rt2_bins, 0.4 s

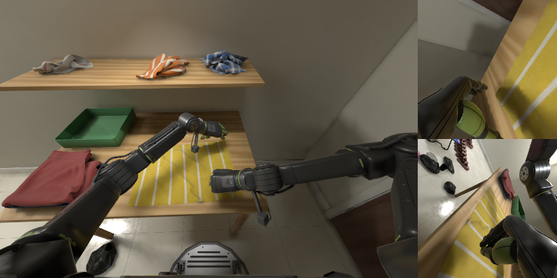R 347 -40 87, 42 7 -91, -8 100 4, 0, tips 14 43 124, 22 52 126, 4 50 125, -12 51 122, -28 53 109. L 616 -23 85, 50 3 -86, -6 100 0, 96, tips 15 12 123, 21 -103 125, 4 -106 125, -12 -106 122, -28 -104 102. Base. Head 0 46. Camera 104 -1 604, 69 0 -72, 0 -100 0

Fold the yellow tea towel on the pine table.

0 125 163 121 123 155 129 102 128 94 129 129 157 129 128 160 129 128 156 129 127 155 128 126 166 122 126 160 131 43 128 120 129 128 139 129 128 136 128 128 135 128 128 134 131 128 128 128 128 128
